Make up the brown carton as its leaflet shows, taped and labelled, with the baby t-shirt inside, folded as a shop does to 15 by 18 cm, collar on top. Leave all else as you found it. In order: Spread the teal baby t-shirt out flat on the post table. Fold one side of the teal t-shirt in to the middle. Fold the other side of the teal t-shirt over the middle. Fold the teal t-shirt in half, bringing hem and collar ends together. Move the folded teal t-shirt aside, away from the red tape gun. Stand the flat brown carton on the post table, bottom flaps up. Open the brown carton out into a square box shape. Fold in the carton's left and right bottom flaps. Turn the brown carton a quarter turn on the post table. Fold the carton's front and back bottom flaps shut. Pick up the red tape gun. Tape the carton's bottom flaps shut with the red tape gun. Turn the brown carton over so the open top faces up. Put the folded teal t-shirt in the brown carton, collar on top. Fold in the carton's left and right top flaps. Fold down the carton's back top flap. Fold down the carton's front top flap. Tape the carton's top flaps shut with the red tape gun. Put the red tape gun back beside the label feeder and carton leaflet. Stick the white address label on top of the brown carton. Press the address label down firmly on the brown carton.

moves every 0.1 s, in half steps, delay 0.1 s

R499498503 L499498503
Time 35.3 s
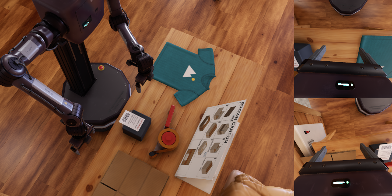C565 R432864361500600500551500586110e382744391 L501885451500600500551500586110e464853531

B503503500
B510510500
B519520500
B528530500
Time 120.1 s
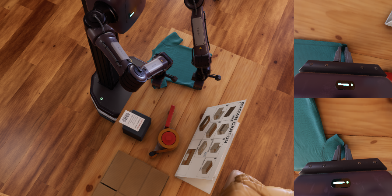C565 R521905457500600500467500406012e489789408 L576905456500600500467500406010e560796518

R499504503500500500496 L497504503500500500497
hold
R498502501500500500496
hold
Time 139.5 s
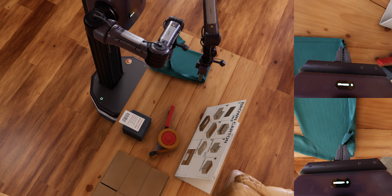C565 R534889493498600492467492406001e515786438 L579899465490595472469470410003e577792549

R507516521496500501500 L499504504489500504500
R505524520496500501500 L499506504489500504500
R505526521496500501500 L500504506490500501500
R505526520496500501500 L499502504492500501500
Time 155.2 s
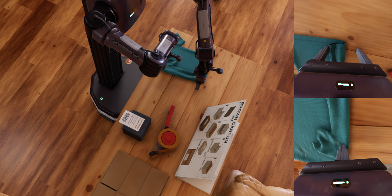C565 R528902486500600500467500405000e508793427 L579904464500600500467500406090e567793526

R495500493 L495498493
R496498495 L495498493
hold
R498498501 L498496501
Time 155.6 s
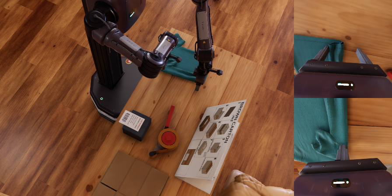C565 R527902485500600500467500406000e508792426 L579903462500600500467500406090e566793525

R498494501 L499492503
R498488501 L499488503
R498480501 L499482504
R498474501 L500476506
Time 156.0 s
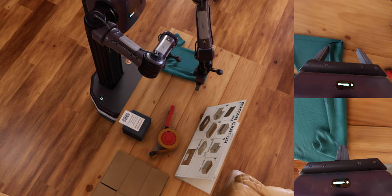C565 R527900485500600500467500405000e507791425 L579901463500600500467500406090e566792525

R498470501 L500474506
R499472503 L498476505
R499478503 L499480504
R498484501 L499484504
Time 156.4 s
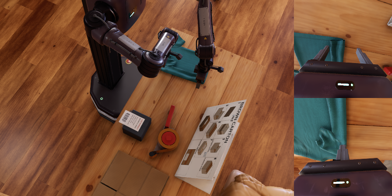C565 R527894485500600500467500406000e507788424 L579896463500600500467500406090e568789527

hold
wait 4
R499498503
hold
R499500503
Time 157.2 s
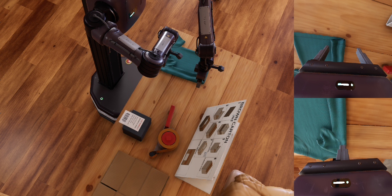C565 R527893485500600500467500406000e507787424 L579896464500600500467500406090e568788528

R499500503
hold
B500500501
B500500509
B500500525
B500500542
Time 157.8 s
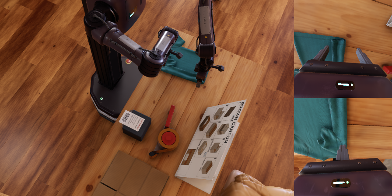C565 R528893486500600500469500405000e510787426 L580896466500600500469500405090e568788531

B500500555
B500500563
B500500565
B500500562
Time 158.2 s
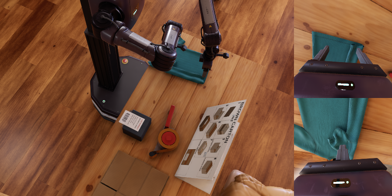C565 R534893498500600500486500401000e528787437 L589896487500600500486500401090e566788551

B500500554
B500500542
B500500526
hold
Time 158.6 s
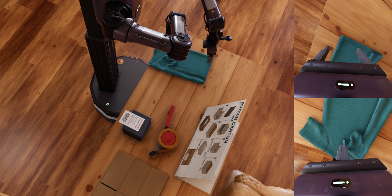C565 R537893509500600500500500400000e538787445 L593896506500600500500500400090e562788563

hold
hold
hold
hold
